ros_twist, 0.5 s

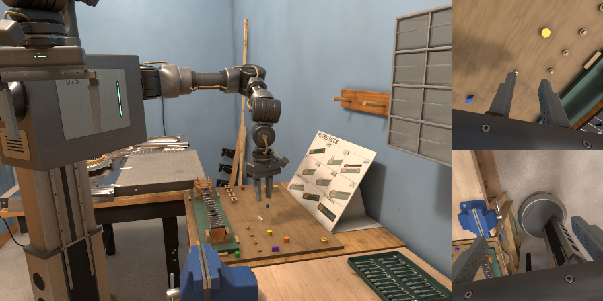R 381 -280 1342, 0 0 -100, -70 -72 0, 110. L 448 362 1007, 0 0 -100, -50 -87 0, 31. Base. Camera 870 -588 1417, -49 84 -23, 87 50 -4

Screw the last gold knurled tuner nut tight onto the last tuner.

right_twist: {linear: {x: 0.000, y: 0.000, z: 0.000}, angular: {x: 0.00, y: 0.00, z: 0.00}}
right_gripper: {position: 0.110}
left_twist: {linear: {x: 0.178, y: -0.009, z: -0.020}, angular: {x: -0.01, y: 0.00, z: 1.40}}
left_gripper: {position: 0.031}
cmd_vel: {linear: {x: 0.000, y: 0.000}, angular: {z: 0.000}}
